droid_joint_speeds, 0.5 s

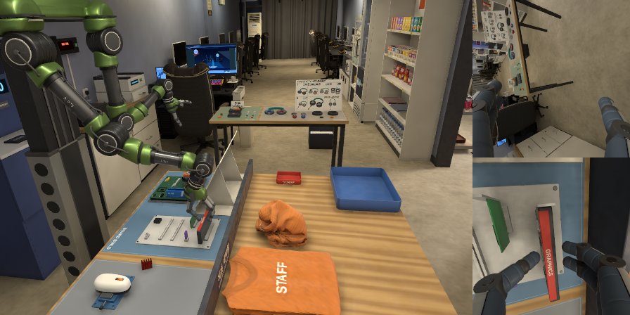R joints -9 28 49 5 -104 9, 584 -131 904, 21 1 -98, 98 1 21, 30, tips 0 -24 145, 12 23 147, -12 23 146. L joints 67 -6 123 0 -106 -1, 265 635 1122, 32 71 -62, -25 -57 -78, 126, tips 0 75 145, 12 -74 147, -12 -74 147. Torso joints 828. Base. Camera 939 -1167 1624, -18 90 -39, 98 18 -5

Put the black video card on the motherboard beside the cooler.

[0.00, 0.02, -0.05, 0.00, 0.04, 0.00, 0.81, 0.000, 0.007, 0.000, 0.000, -0.008, 0.000, 0.000, -0.008, 0.000, 0.00, 0.00, 0.00, 0.00, 0.00, 0.00, 0.00, 0.000, 0.000, 0.000, 0.000, 0.000, 0.000, 0.000, 0.000, 0.000, 0.000, 0.000, 0.000, 0.000]
